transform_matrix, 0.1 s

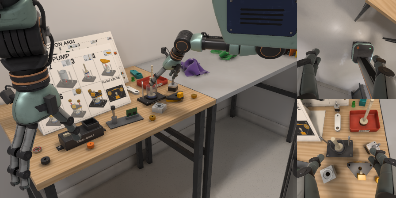R 485 -413 112, 51 -20 -84, -38 -93 0, 112, tips 0 -65 145, 12 65 147, -12 64 147. L 376 357 265, 0 0 -100, 0 -100 0, 126, tips 0 75 145, 12 -74 147, -12 -74 147. Base. Camera 4 639 586, 42 -79 -45, -89 -45 -5
right matrix: 0.774 -0.380 0.507 0.485 -0.320 -0.925 -0.204 -0.413 0.547 -0.004 -0.837 0.112; gripper: 0.112; thumb: 0.000 -0.065 0.145; index: 0.012 0.065 0.147; middle: -0.012 0.064 0.147
left matrix: 1.000 0.000 -0.002 0.376 0.000 -1.000 -0.002 0.357 -0.002 0.002 -1.000 0.265; gripper: 0.126; thumb: 0.000 0.075 0.145; index: 0.012 -0.074 0.147; middle: -0.012 -0.074 0.147
base: 0.000 0.000 0.000

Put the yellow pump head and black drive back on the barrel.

right matrix: 0.826 -0.388 0.408 0.475 -0.352 -0.921 -0.165 -0.420 0.441 -0.007 -0.898 0.102; gripper: 0.113; index: 0.012 0.064 0.147; middle: -0.012 0.063 0.146
left matrix: 1.000 0.000 -0.003 0.376 0.000 -1.000 -0.001 0.356 -0.003 0.001 -1.000 0.265
